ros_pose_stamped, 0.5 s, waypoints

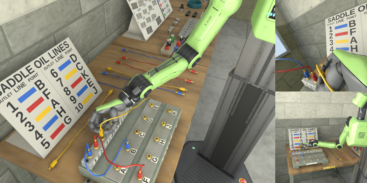R 631 -279 119, 68 42 -60, 55 -84 4, 3, tips 18 34 106, 19 58 108, 6 46 63, -10 43 56. Base. Camera 883 109 706, -56 -50 -65, -68 73 3
pose: {position: {x: 0.6314, y: -0.2788, z: 0.1186}, orientation: {x: -0.854, y: -0.263, z: -0.434, w: 0.113}}
gripper: {position: 0.0027}
thumb: {thumb_x: 0.0176, thumb_y: 0.0341, thumb_z: 0.1064}
index: {index_x: 0.0189, index_y: 0.0580, index_z: 0.1077}
middle: {middle_x: 0.0063, middle_y: 0.0456, middle_z: 0.0625}
ring: {ring_x: -0.0102, ring_y: 0.0435, ring_z: 0.0558}
base: {forward: 0.0000, left: 0.0000, turn_left: 0.000}

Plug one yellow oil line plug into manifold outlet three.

pose: {position: {x: 0.6312, y: -0.2790, z: 0.1065}, orientation: {x: -0.858, y: -0.267, z: -0.424, w: 0.111}}
gripper: {position: 0.0000}
thumb: {thumb_x: 0.0188, thumb_y: 0.0447, thumb_z: 0.1012}
index: {index_x: 0.0205, index_y: 0.0483, index_z: 0.1025}
middle: {middle_x: 0.0063, middle_y: 0.0453, middle_z: 0.0618}
ring: {ring_x: -0.0102, ring_y: 0.0435, ring_z: 0.0553}
base: {forward: 0.0001, left: 0.0000, turn_left: 0.000}
